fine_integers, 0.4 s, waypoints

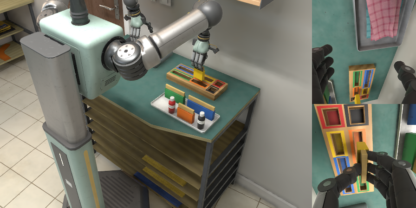R 596 -204 148, -9 -1 -100, -100 -1 9, 3, tips 0 -11 144, 23 12 146, 0 9 146, -23 7 147. L 575 167 197, 24 -14 -96, 97 2 24, 110, tips 0 65 145, 23 -62 147, 0 -63 146, -23 -63 147. Base. Camera -571 -910 1016, 58 50 -64, 65 -76 -1
59627,-20378,14761,21780,-21628,-916,288,0,-1126,14419,2303,1170,14605,0,932,14623,-2303,676,14676,57471,16728,19656,20233,20305,1050,10973,0,6480,14490,2303,-6240,14679,0,-6263,14634,-2303,-6324,14657,0,0,0

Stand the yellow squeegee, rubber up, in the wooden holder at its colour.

65772,-21593,12941,21812,-21680,-807,0,0,1603,12744,2303,-226,14012,0,-581,13939,-2303,-1038,13871,57522,16740,19658,20237,20304,1045,11021,0,6470,14491,2303,-6276,14672,0,-6271,14626,-2303,-6228,14622,2,11,-3
